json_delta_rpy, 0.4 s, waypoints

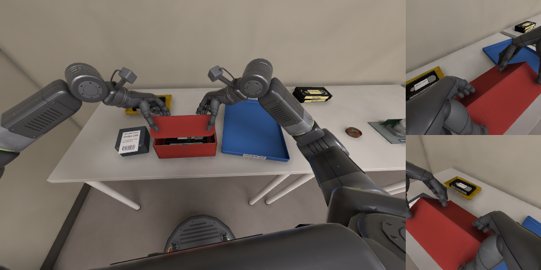R 436 -73 202, -19 43 -88, 97 19 -12, 86, tips 15 -3 125, 21 99 126, 4 98 125, -13 97 121, -28 97 106. L 450 82 204, -27 -38 -88, -92 37 12, 75, tips 15 -4 126, 21 -93 126, 4 -97 125, -13 -96 121, -28 -96 107. Base. Head -9 49. Camera 82 -12 550, 62 -10 -78, -15 -99 0

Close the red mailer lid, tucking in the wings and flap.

{"right": {"position": {"x": 1.1, "y": 2.6, "z": -13.2}, "rotation": {"roll": 0.3, "pitch": -13.2, "yaw": 0.1}, "grip": 0.79, "thumb": {"thumb_x": 0.0, "thumb_y": 7.0, "thumb_z": 1.0}, "index": {"index_x": 0.0, "index_y": 0.0, "index_z": -0.3}, "middle": {"middle_x": 0.0, "middle_y": -3.0, "middle_z": 0.0}, "ring": {"ring_x": 0.0, "ring_y": -2.0, "ring_z": 0.0}, "little": {"little_x": -0.2, "little_y": -0.2, "little_z": 0.1}}, "left": {"position": {"x": 1.0, "y": -2.8, "z": -13.0}, "rotation": {"roll": -3.4, "pitch": -12.8, "yaw": -0.1}, "grip": 0.76, "thumb": {"thumb_x": 0.0, "thumb_y": -1.0, "thumb_z": 0.0}, "index": {"index_x": 0.0, "index_y": 1.0, "index_z": 0.0}, "middle": {"middle_x": 0.0, "middle_y": 2.0, "middle_z": 0.0}, "ring": {"ring_x": 0.0, "ring_y": 4.6, "ring_z": 0.9}, "little": {"little_x": 0.0, "little_y": 4.0, "little_z": 2.0}}, "base": {"forward": 0.2, "left": -0.1, "turn_left": 0.0}}
